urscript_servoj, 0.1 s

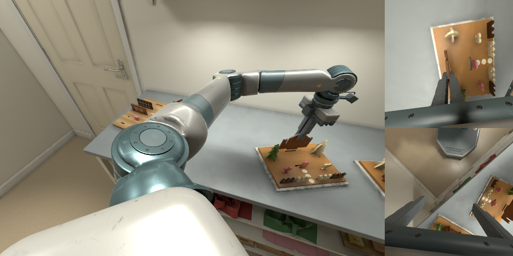R joints 104 17 -84 90 -76 100 -106, 601 -25 300, 0 0 -100, 0 100 0, 128. L joints 77 45 -69 85 -101 100 21, 676 349 118, 0 0 -100, -27 -96 0, 5. Torso joints 754. Base. Head 69 43. Camera 87 78 604, 26 68 -68, 93 -36 0
servoj([1.8197, 0.3008, -1.4677, 1.5669, -1.3338, 1.7444, -1.8414]) # right
rq_move(0) # right
servoj([1.3395, 0.7910, -1.2087, 1.4858, -1.7544, 1.7514, 0.3749]) # left
rq_move(244) # left
set_torso([0.754])
set_base([0.000, 0.000, 0.0000])
set_head([1.2045, 0.7505])

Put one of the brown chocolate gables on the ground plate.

servoj([1.3306, 0.7928, -1.2069, 1.4883, -1.7566, 1.7393, 0.3810]) # left
rq_move(255) # left
set_base([0.000, 0.000, -0.0004])
